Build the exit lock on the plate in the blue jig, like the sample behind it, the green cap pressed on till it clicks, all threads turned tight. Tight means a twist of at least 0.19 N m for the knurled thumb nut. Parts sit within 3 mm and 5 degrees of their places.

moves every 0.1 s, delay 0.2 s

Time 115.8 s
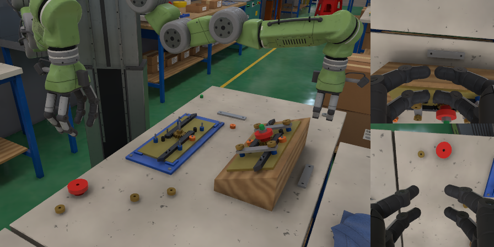C527 R435586417500600500544500590035t519474646i518525646m482525646r482474646e400546483 L599604461500600500453500411004t518510630i518490631m482490631r482510631e531545499

hold
hold
hold
hold
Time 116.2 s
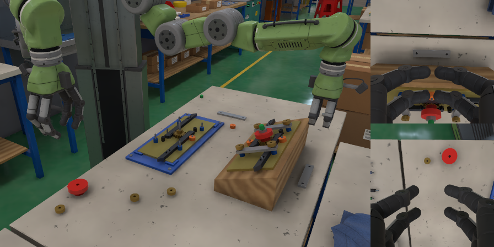C527 R429586415500600500547500588035t519474646i518525646m482525646r482474646e397545482 L594604454500600500451500413004t518510630i518490631m482490631r482510631e528545494

hold
R498501501 L498500501
R499505502e501506499 L499505502e502506499
R500512503e502513499 L499512503e502514499
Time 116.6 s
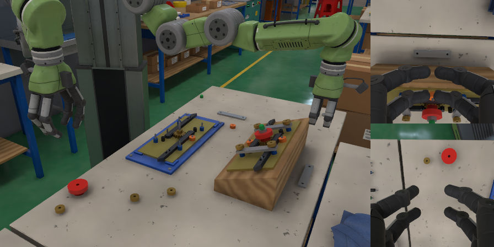C527 R430586415500600500547500588035t519474646i518525646m482525646r482474646e397546482 L595604454500600500451500413004t518510630i518490631m482490631r482510631e528545494

R500519502e501519498 L499519502e501519499
R499524501e501523498 L499524501e501522499
R499525501e501525499 L499525500e501523499
R499524501e501524499 L498523501e501523499
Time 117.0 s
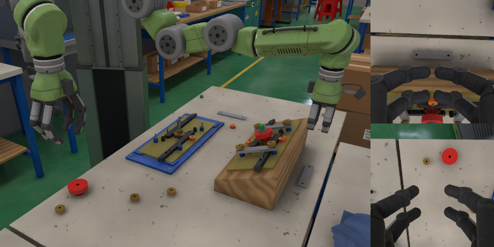C527 R430592416500600500547500588035t519474646i518525646m482525646r482474646e397551482 L595610454500600500451500413004t518510630i518490631m482490631r482510631e528550494

R499520501e501521498 L499519502e501522499
R499521502e501522498 L499520502e501522499
R499522502e501522499 L499521502e501522499
R499520502e501521499 L498520501e501521499
